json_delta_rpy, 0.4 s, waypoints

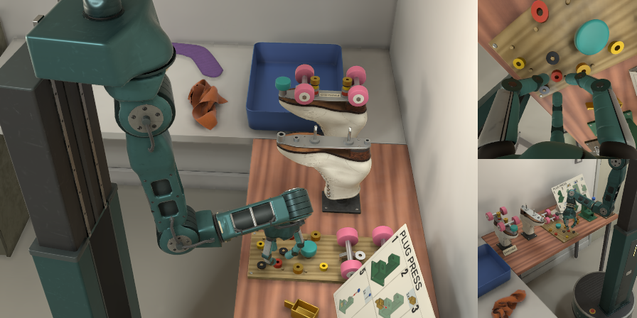R 311 171 58, 0 0 -100, 61 -79 0, 33, tips 0 -25 153, 21 12 153, -21 12 153. Base. Camera 466 -884 1261, -18 75 -64, 98 22 -2

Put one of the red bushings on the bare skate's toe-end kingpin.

{"arm": {"position": {"x": -0.8, "y": 0.0, "z": -30.7}, "rotation": {"roll": -0.1, "pitch": 0.0, "yaw": 0.3}, "thumb": {"thumb_x": 0.0, "thumb_y": -0.2, "thumb_z": 0.2}, "index": {"index_x": -0.4, "index_y": 0.4, "index_z": -0.8}, "middle": {"middle_x": -0.2, "middle_y": 0.2, "middle_z": -0.8}}}
